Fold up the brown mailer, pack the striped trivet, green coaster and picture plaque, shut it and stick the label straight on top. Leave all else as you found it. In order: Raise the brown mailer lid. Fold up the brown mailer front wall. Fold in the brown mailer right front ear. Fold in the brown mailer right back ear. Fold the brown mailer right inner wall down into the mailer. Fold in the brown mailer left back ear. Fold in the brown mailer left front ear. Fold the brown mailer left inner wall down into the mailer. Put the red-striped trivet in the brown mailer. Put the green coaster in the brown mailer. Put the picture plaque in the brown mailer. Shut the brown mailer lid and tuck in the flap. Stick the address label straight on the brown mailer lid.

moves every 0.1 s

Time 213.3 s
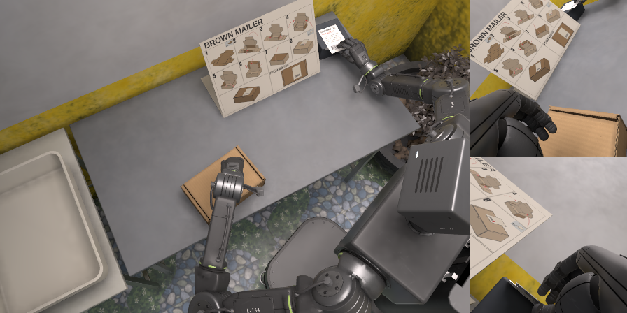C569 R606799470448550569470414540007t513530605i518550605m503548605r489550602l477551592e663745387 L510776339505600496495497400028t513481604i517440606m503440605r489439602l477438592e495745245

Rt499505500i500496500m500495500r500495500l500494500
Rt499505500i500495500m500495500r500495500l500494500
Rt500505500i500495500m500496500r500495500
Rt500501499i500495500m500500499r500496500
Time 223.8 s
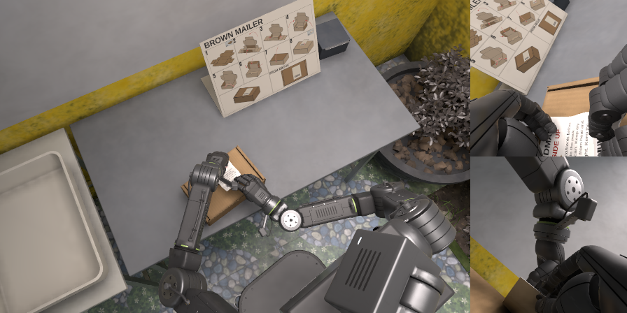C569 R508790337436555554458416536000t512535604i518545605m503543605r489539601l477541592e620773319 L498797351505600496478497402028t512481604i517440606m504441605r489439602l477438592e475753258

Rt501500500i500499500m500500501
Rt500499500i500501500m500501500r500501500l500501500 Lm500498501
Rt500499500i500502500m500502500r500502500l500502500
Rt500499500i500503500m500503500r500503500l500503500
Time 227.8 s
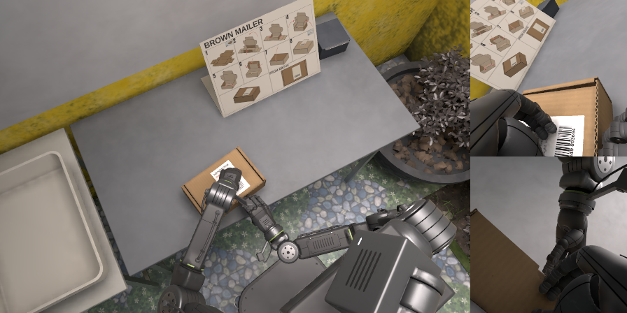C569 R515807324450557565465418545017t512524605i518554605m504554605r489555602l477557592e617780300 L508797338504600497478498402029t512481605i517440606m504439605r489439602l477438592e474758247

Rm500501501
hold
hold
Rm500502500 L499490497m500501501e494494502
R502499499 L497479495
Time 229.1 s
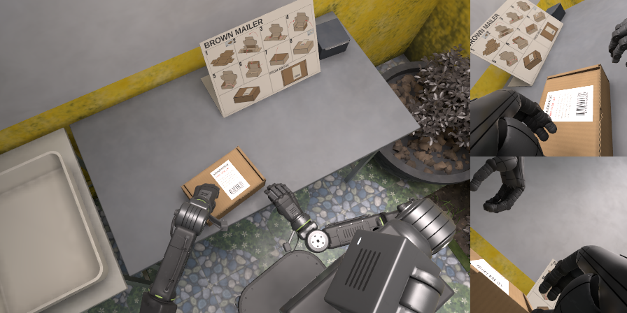C569 R536793331450558564465418546017t512524605i518554605m503555605r489555602l477557592e638772307 L490778318505600496478498402028t512481605i517440606m503441606r489439602l477438592e460747229

R546470531e543465529 L479486475
R543472529e539463526
R530480520 L497498496
hold
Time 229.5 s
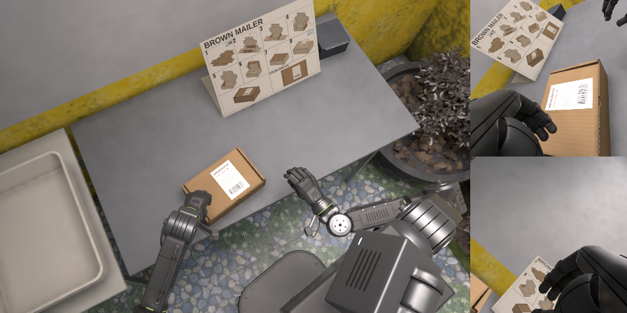C569 R550784340450558564465418546017t512524605i518554605m503555605r489555602l477557592e652760316 L486776314505600496478497402028t512481605i517440606m503441606r489439602l477438592e457743223

hold
hold
hold
hold
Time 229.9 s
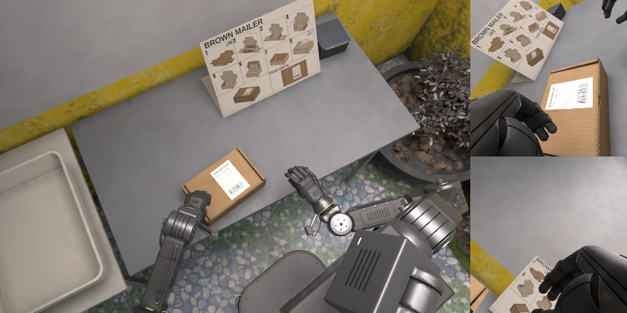C569 R550784340450557565465418545017t512524605i518554605m503555605r489555602l477557592e653759316 L486776314505600496478497402028t512481605i517440606m503441606r489439602l477438592e457743222

hold
hold
hold
hold
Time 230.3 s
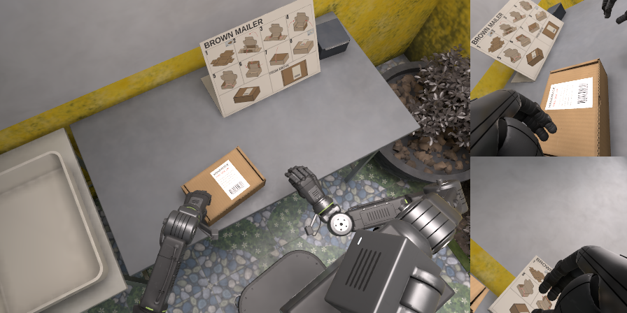C569 R550784340450557565465418545017t512524605i518554605m503555605r489555602l477557592e652759316 L486776314505600496478497402028t512481605i517440606m503441606r489439602l477438592e457743223

hold
hold
hold
hold
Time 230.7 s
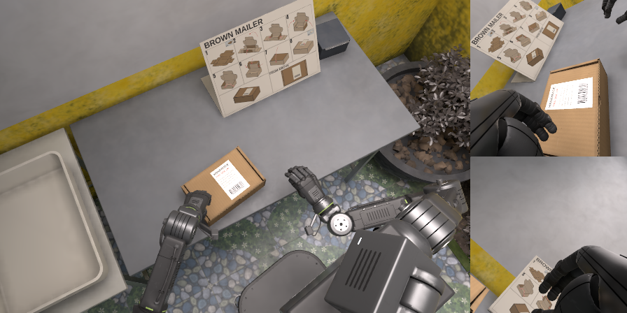C569 R550784340450557565465418545017t512524605i518554605m503555605r489555602l477557592e652759316 L486776314505600496478497402028t512481605i517440606m503441606r489439602l477438592e457743223

done
